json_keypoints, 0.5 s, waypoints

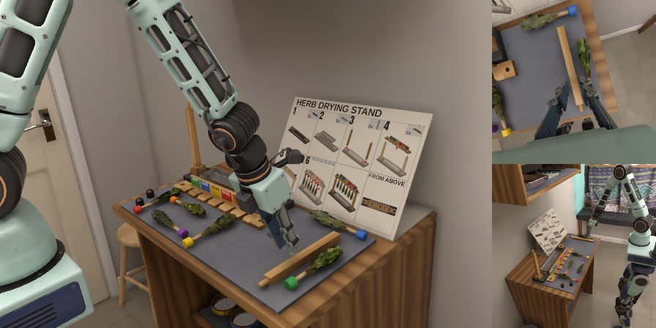R 467 -160 84, 34 -2 -94, -3 -100 1, 27. Base. Camera -26 -653 529, 60 72 -36, 74 -67 -10
{"arm": {"points": [426.0, -157.9, 197.1, 467.3, -136.8, 83.9, 465.7, -183.7, 84.3]}, "base": [0.0, 0.0, 0.000]}

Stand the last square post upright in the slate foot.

{"arm": {"points": [443.7, -157.7, 150.8, 485.0, -136.4, 37.7, 483.4, -183.4, 38.1]}}
